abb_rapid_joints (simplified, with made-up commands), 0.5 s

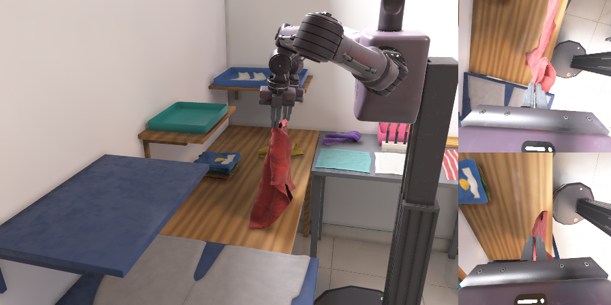R joints 105 53 -104 127 -74 4 75, 393 -153 1133, 8 14 -99, -100 1 -7, 5. L joints 129 51 -113 131 -73 20 -91, 384 153 1210, 8 -12 -99, -98 -17 -6, 3. Torso joints 898. Base. Camera 161 1365 1624, 28 -88 -39, -96 -29 -3
T_ROB_R: MoveAbsJ [105.4,53.4,-103.9,127.5,-74.5,4.1,74.7], v10, fine, tool0;
T_ROB_R: g_MoveTo 4.8;
T_ROB_L: MoveAbsJ [128.7,51.5,-112.7,131.0,-72.6,19.8,-90.9], v10, fine, tool0;
T_ROB_L: g_MoveTo 2.9;
Set_torso [897.6];
Set_base [0.0,0.0,0.0];

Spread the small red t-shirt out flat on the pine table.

T_ROB_R: MoveAbsJ [125.6,52.2,-110.2,131.3,-73.0,17.7,80.3], v200, fine, tool0;
T_ROB_R: g_MoveTo 6.8;
T_ROB_L: MoveAbsJ [146.0,51.8,-116.6,127.9,-74.9,34.3,-101.1], v200, fine, tool0;
T_ROB_L: g_MoveTo 4.6;
Set_base [-0.2,0.2,0.0];
